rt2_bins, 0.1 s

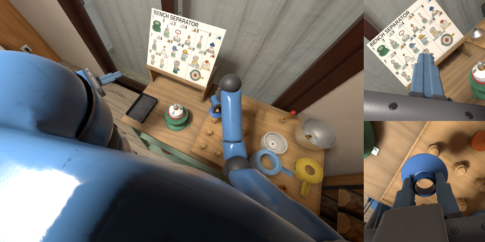R 519 40 201, 9 5 -99, 69 -72 3, 33. L 323 410 453, 92 -33 -21, -39 -63 -67, 0. Base. Camera 86 28 852, 40 20 -90, 45 -89 0

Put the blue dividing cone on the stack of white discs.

0 124 145 134 130 128 130 173 128 128 128 128 128 128 255 128 128 128
